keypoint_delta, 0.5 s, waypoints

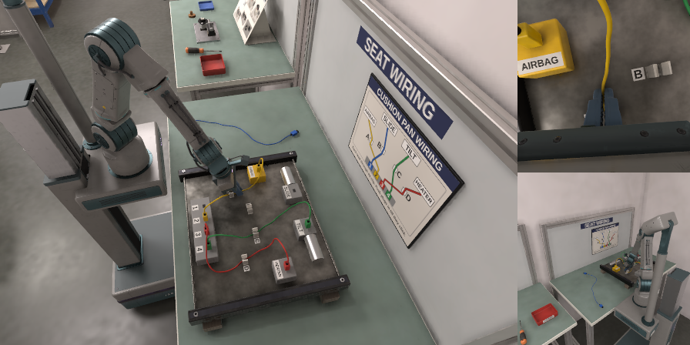R -72 851 625, 37 93 3, 10 -1 -100, 3. Base. Camera 918, 0 77 64, 100 0 0

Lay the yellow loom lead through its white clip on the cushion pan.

R512501495481504506486505516 B500500500
